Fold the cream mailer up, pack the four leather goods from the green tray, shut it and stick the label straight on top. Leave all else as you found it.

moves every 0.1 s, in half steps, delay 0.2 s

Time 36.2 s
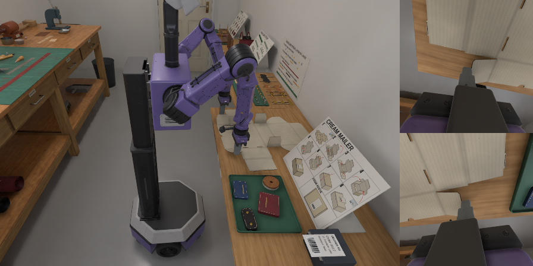C537 R558705482500600499514499401000e540576450 L545705575500600500514500401000e513593625

R491464559 L509464443e518478466
R492472568 L509472435e529480459
R492484570 L510482431e538486452
R492496572 L510494429e542492450
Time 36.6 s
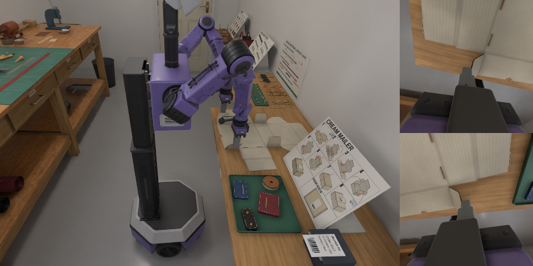C537 R557699488500600499514499401000e537573449 L546699568500600500514500401000e514588622

R492510572510500501500 L510508429490500499500
R492522572516500502500 L510520429482500498500
R492536568524500503500 L510536433476500497500
R493546564526498503500 L509544437474500497500
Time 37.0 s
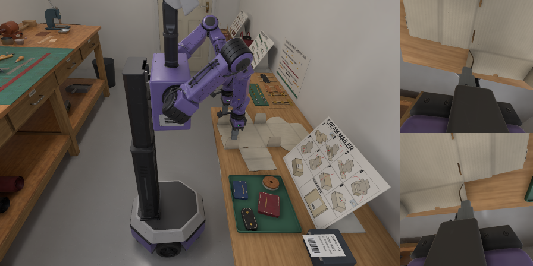C537 R555697501500600501514501401000e537573454 L548696556501600498514498401000e519586615

R494550554526498503500 L508550447474500497500e532548500
R493554543524500503500 L505554454476500497500e530552505
R494556534524500503500 L504558466476500497500
R495554524522500503500 L503554476478500496500
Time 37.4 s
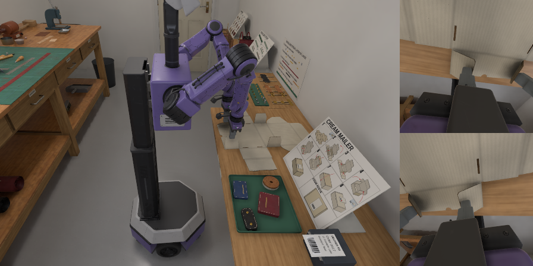C537 R554704510498599514514514402000e542578458 L549704546502599485514485402000e525592612

R496540514 L502540486
hold
hold
hold
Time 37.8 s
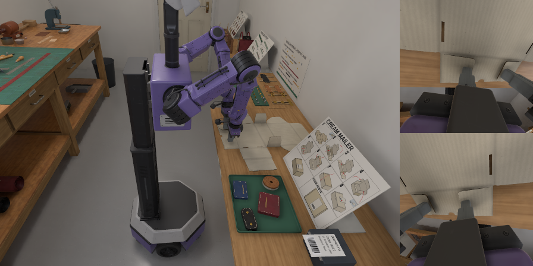C537 R554712514497597524514525404000e547585461 L550711542504597475513475404000e529600614

R500504500500500502500
hold
hold
hold
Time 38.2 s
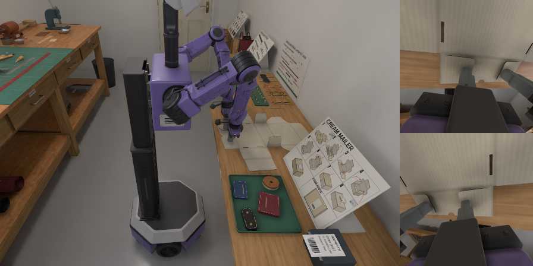C537 R554712514497597525514525404000e547585461 L550712542504597475513474404000e529600614

hold
R500462502498500500500 L498480498500500502500
R502420502494500499500 L498454496502500502500
R513388495490500499500e463446433 L500430496504500500500e475462509
R526388481484500498500e466454428 L500422496506500501500e471458509
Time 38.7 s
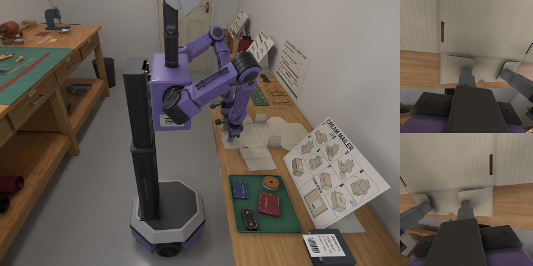C537 R553711514496597525514525404000e547585460 L550711542504597475513474404000e529600614

R557418458482500498500 L506422499508500501500e473462507
R586454435480500498500 L516430500510500503500e478466499
R602482417478500497500 L536452506514502504500e493478489
R603498405480500498500 L555476510516502504500
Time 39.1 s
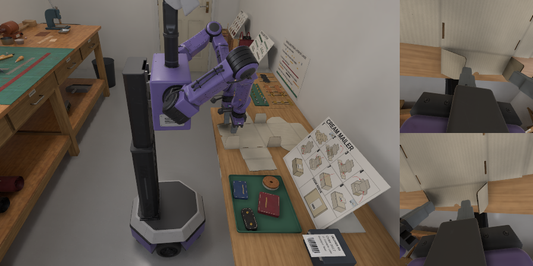C537 R557694512498598518514518403000e542577449 L550700542504597477514477404000e524593615

R587510393482500498500 L569494514516500502500
R572520381 L575506517518500502500
R557528374490500499500e503522438 L575514517518500502500
R551532371492500499500e500526432 L573522516516500502500e539522462
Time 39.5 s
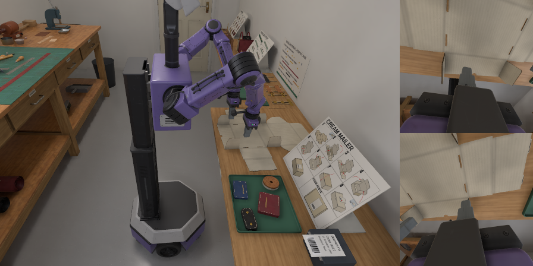C537 R573693498499600508514508401000e543580441 L557694543502599485513484402000e524591612

R549534371492500499500e498528433 L567534514514500502500e538530464
R547534371492500499500e495530435 L559546511512500501500e538538466
R549532373492500497500e495530437 L553558510512500501500e539540462
R544530378 L545560507510500499500e536540464
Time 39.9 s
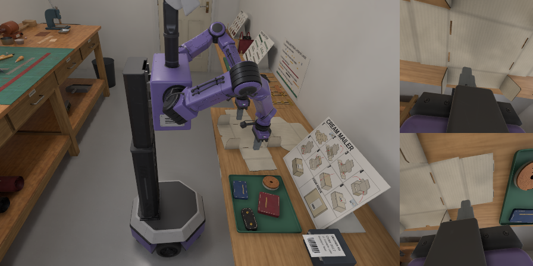C537 R582697478499600504514504401000e543584431 L569697546500600494514494401000e530594606

R533522409494500499500 L532544506
L516526502
hold
hold
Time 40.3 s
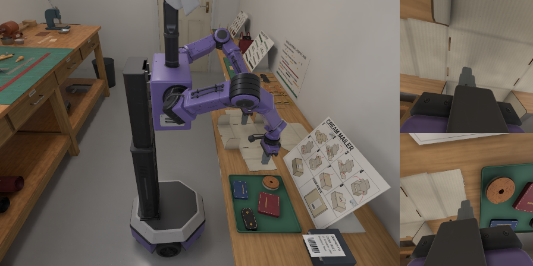C537 R589702461500600501514501401000e542589421 L576705547500600499514499401000e536600601

L500500502500500500500
R500500500
hold
hold
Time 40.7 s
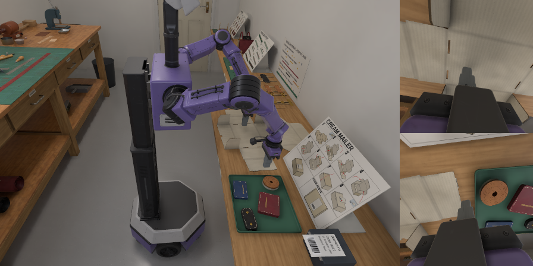C537 R590703457500600499514499401000e542589420 L577707547500600500514499401000e537601600

R502536504 L502520500
R503568506 L502540500
R501576508 L504546500
R503558508 L504538498
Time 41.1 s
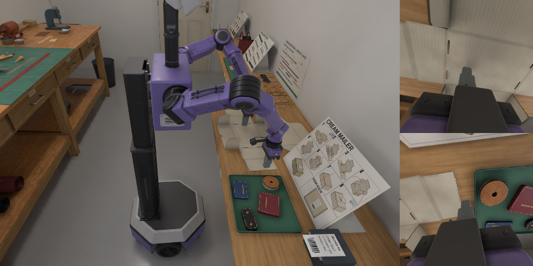C537 R590703457500600499514499401000e542590421 L577707547500600500514500401000e537601600

R499530512 L502526498
R496512514 L498520500
R496502514
R499500512
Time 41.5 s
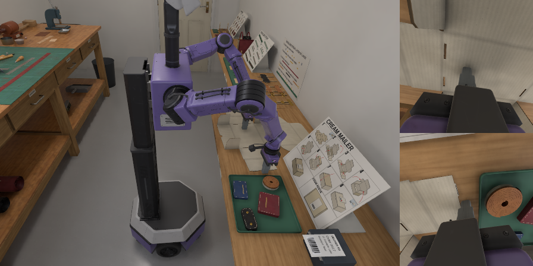C537 R590714458499600499514499401000e548595425 L578714547500600500514500401000e539604598

R501492508
R501484508
R501472510
R501466512502500500500e485484488
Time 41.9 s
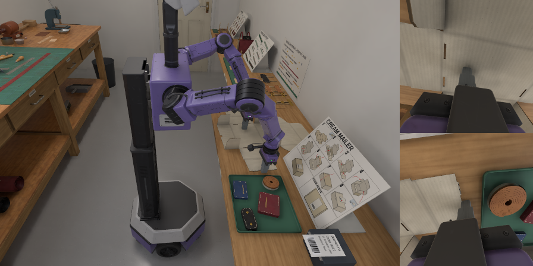C537 R590714459500600499514499401000e548595426 L578714547500600500514500401000e539605598

R500458518e483480488
R499454522504500500500
R498448532512500501500
R497448540520500502500
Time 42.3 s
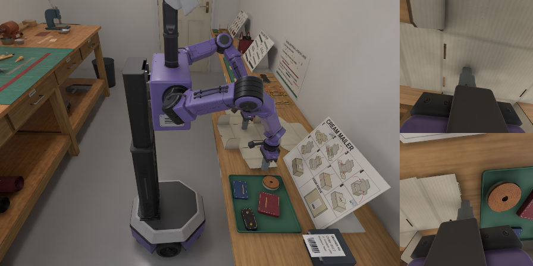C537 R590709460500600498514498401000e546592425 L578714547500600500514500401000e539605598

R494448552530500503500
R493450562534500504500
R492458570536500504500
R492474572536500504500
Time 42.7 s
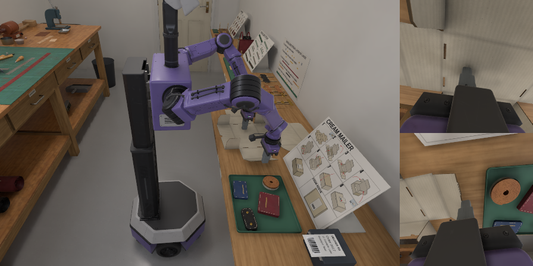C537 R589701464499600506514506401000e543590421 L578714547500600500514500401000e539605598

R493518560534500504500e506550466
R495560546530500505500e521570474
R499594528522500504500
R502602516
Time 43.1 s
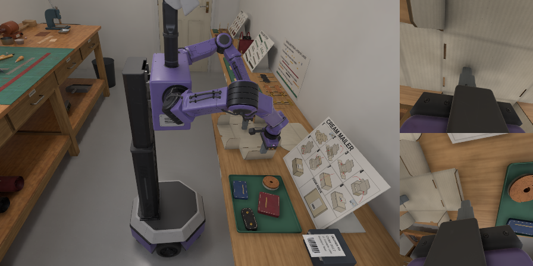C537 R588695475497597524514525404000e541592415 L578714547501600500514500401000e539605598

R501558508
R499514508
R498472516496500500500
R497448526492500499500
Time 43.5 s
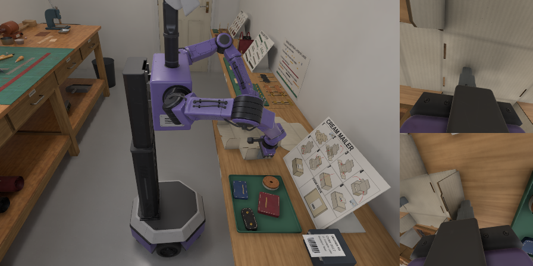C537 R587709478495594533513533407000e545603414 L578714547500600500514500401000e539605598

R495432542488500499500
R494430556486500498500e498438552
R492434570484500498500e501440564
R491444577486500498500e504448573
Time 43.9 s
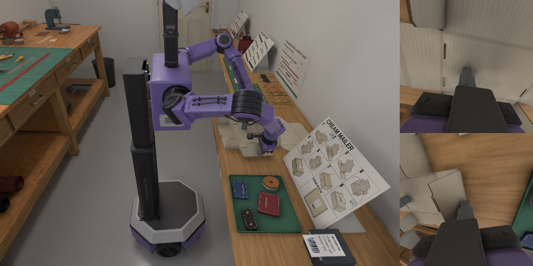C537 R587703481496595530513530406000e545597417 L578714547500600500514500401000e539605598

R490458583484500496500e509456584
R490474585484500498500
R491488581484500498500
R492498572486500498500
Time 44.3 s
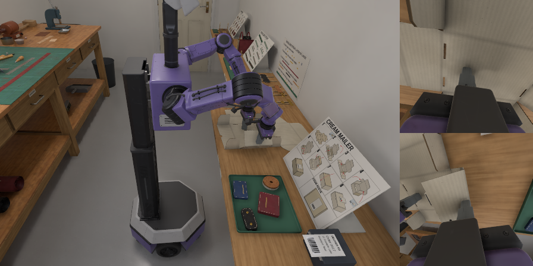C537 R586694490496597523514523404000e545589428 L578714547500600500514500401000e539605598

R494502550
hold
hold
hold
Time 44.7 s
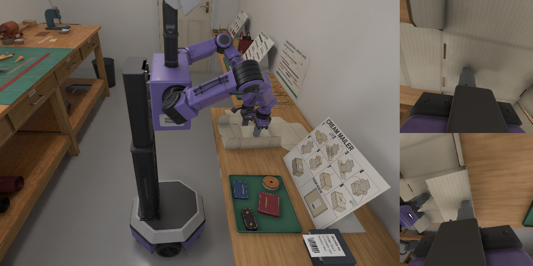C537 R584691503498599514514514402000e547585442 L578714547500600500514500401000e539605598

hold
R505468476496498500500
R507434453492496499500
R511410439488486499500
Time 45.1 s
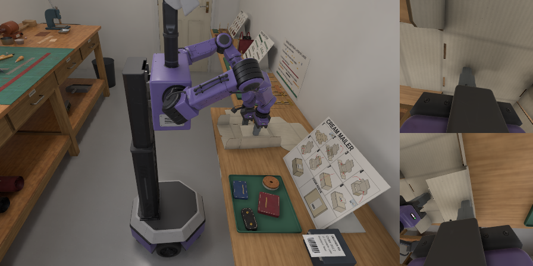C537 R583691504498599514514514402000e547585443 L578714547500600500514500401000e539605598

R510412445488474499510e463470453
R507434471488462499508e479484471
R502458498490454497515e493496491 L498508502
R499480524492450497500e507504513 L497474512e488486519
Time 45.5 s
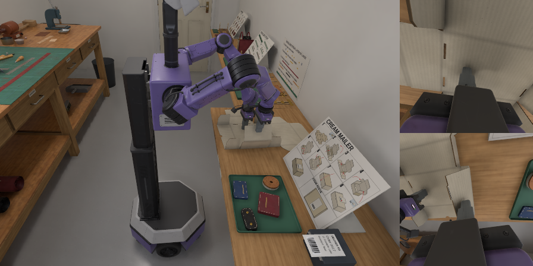C537 R584680497499600509520509402002e542579437 L578714547500600500514500401000e539605598

R497494544494450497514e515510526 L495436528e471464539
R494502556494450497500e522514535 L493422564e452456567
R489504561496452498510 L487432599e440460586
R489506563496452498500 L479458626e433478597
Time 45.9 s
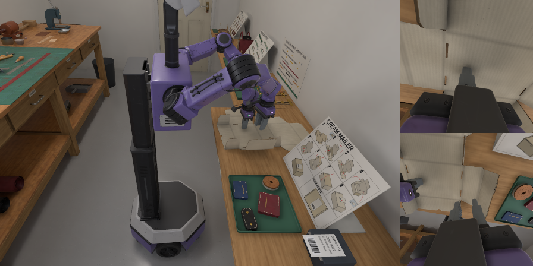C537 R585675498498600504544504410028e541579437 L578711548500600500514500401000e537603600

R491508563496452498510 L480472641e424488600
R491514561498450498500 L479482645e420500598
R491518559500450496509 L479488647e417508593
R492526555506452497500 L477498646e418518585
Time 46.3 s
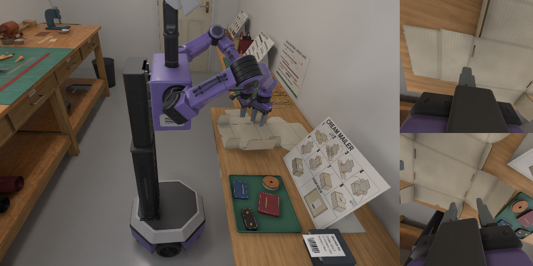C537 R583676508499600501567501426047e545582444 L575702566501600499514499401000e527598615

R492536553511452495507 L479508647e421526577
R495546548515454496500 L479518645e422532570
R495554546517454494508 L480520639e425532560
R495560542521456494500 L484516601e447526540
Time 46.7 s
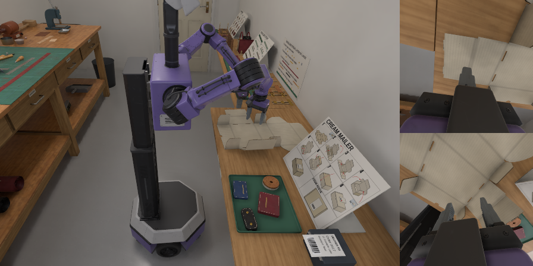C537 R582678516500600502583501444064e549587448 L573700586500600499514499401000e514600629

R495560542523456495507
R495560540523456495500
R496562538523456495508
R494562538523456495500
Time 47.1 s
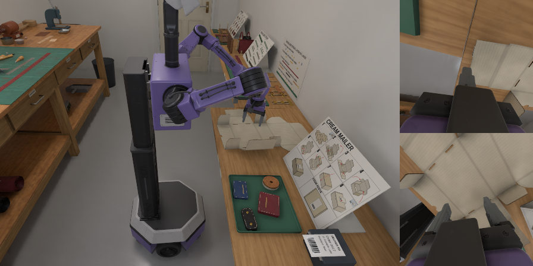C537 R581688525501599513595503470078e553595448 L569703607500600499514499401000e504604637

R493562540523456497508
R491560541523456495500
R494558538521460494500
R495542526515470496500 L500500500
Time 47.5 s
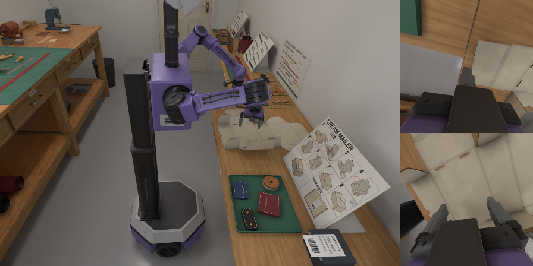C537 R580698531499597525600503495094e557605447 L569703607500600500514500401000e504604637

R498524514e506536497
hold
hold
hold
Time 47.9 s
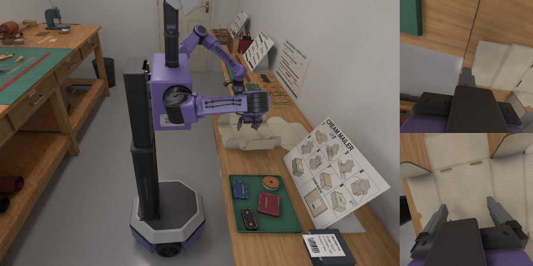C537 R579705536496595532599500513094e559614447 L569703607500600500514500401000e504604637

hold
R500520500 L498536498
R498540502 L498568496
R498546502 L499576494
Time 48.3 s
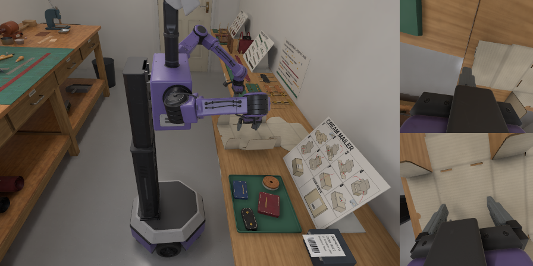C537 R579706536495594533599500514094e559615447 L569703607500600500514500401000e504604637

R500538500 L501556492
R500526500 L501530488e515514496
R498522498 L502512486
R498520500 L502502486
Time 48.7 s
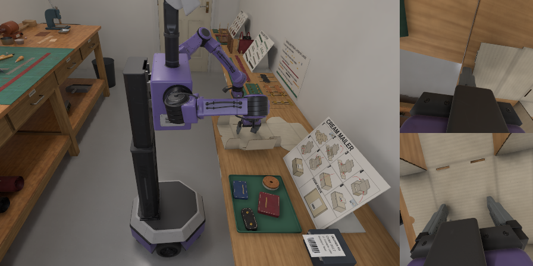C537 R579712536495594533599500514094e560618449 L569714607499600500514500401000e509607635

R498524500 L501500488
L503492492
L503484494
L503474492
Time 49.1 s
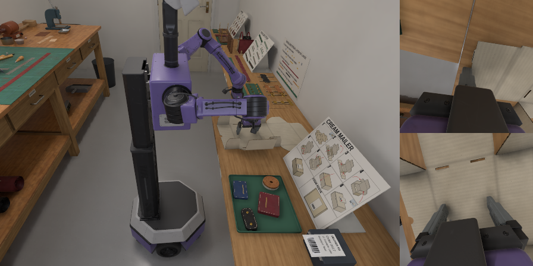C537 R579713536495594533599500514094e560619449 L569714605500600500514500401000e510608635

L503466490
L504460486
L504454480
L505450470490500499500
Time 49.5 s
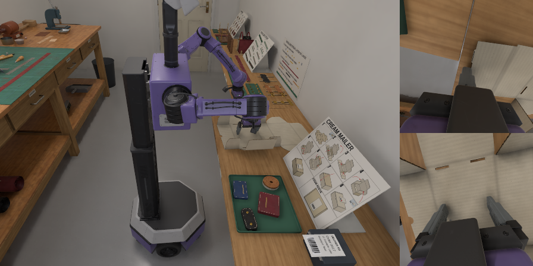C537 R579713536495594533599500514094e560619449 L569710604500600500514500401000e509606635

L508448463480500498500e470500517
L510450451470500497500
L511452441464500496500
L512460433464500494500
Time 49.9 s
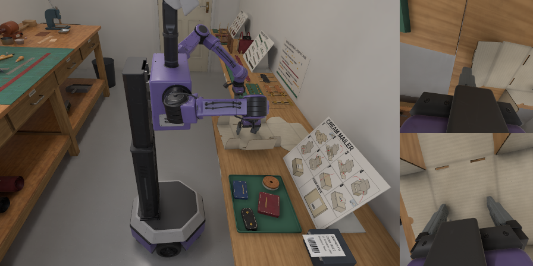C537 R579713536495594533599500514094e560619449 L570703601500600497514497401000e507603635

L512474431464500496500
L511518441466500496500
L509562455470500497500
L507596473478500497500
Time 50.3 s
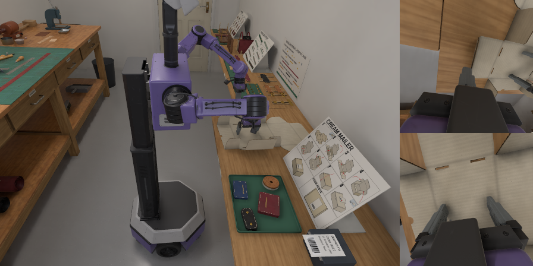C537 R579713536495594533599500514094e560619449 L571695591503597477513477404000e503605638

L508594485e527544497
L503556492
L501514492
L504474486504500500500
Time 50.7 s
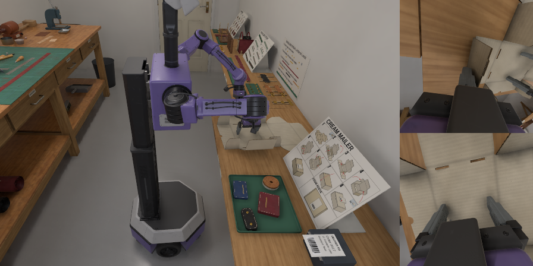C537 R579713536495594533599500514094e560619449 L572706586504594467513466407000e506611638

L505450476508500501500
L507434460512500501500
L508430447514500502500
L512436433516500504500e535446460
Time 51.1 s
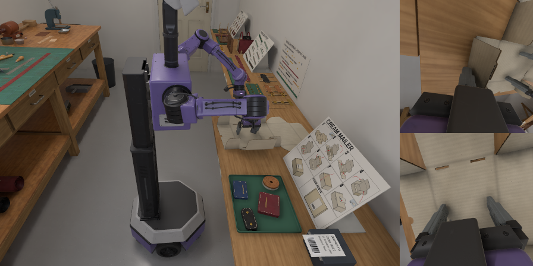C537 R579713536495594533599500514094e560619449 L572704584505595469513468406000e507611637

L513446423514500504500
L514460417516500504500
L514474415516502502500
L513488419516502502500
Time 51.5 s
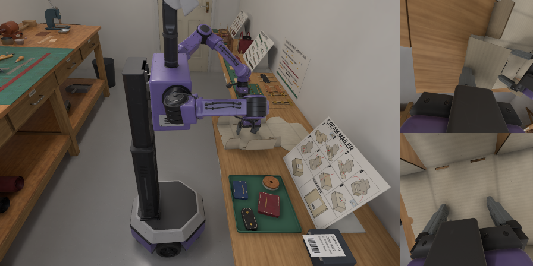C537 R579713536495594533599500514094e560619449 L573694574503597477514476404000e511602632

L512498429512500501500
L510504451508500501500
hold
hold
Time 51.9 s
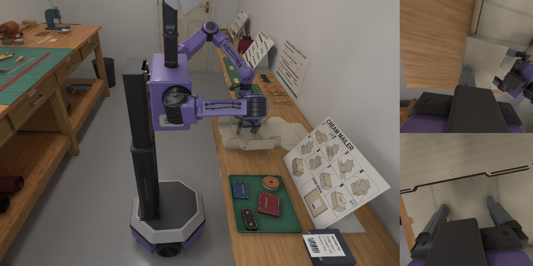C537 R579713536495594533599500514094e560619449 L575691562503599485514485402000e520595621

hold
L502504500
hold
L500484514502500502500e491498511
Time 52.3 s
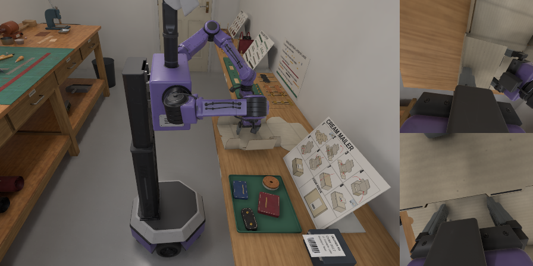C537 R579713536495594533599500514094e560619449 L575691560503599486514486402000e522594617

L498450538506500503500e467482522
L488420555512500503500e449466526
L471406559516500504500e437454523
L446424536517500508500e444454514
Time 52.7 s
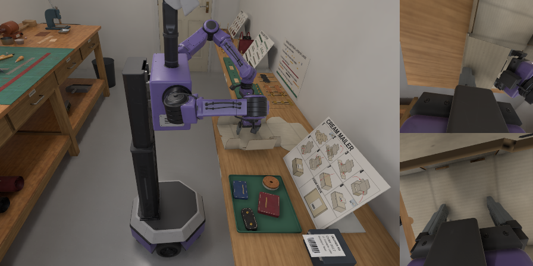C537 R579713536495594533599500514094e560619449 L575689561502599487514486402000e521593619

L415462500515500512500e460460501
L391498469511502513500e475466491
L377522452508502515500e488470483
L377540450504500515500e500478480
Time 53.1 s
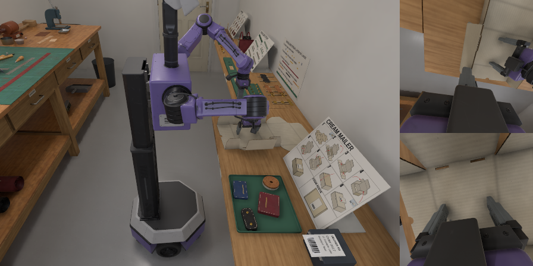C537 R579713536495594533599500514094e560619449 L566676567499600495514495401000e512586622

R498524498500500500500 L382560454502500514500e514490480
L389578463500500514500e527502479
L395590470498500514500e539514476
L414580476e539516478
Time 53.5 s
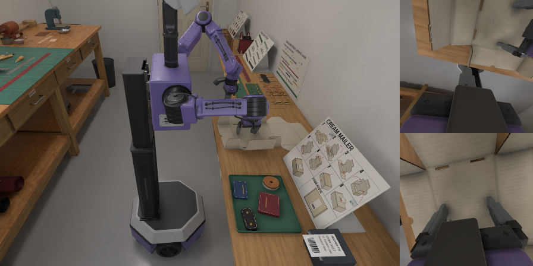C537 R579713536495594533599500514094e560619449 L546682559492600498514500401000e511582619

L447552486
L477524493500500504500
hold
hold
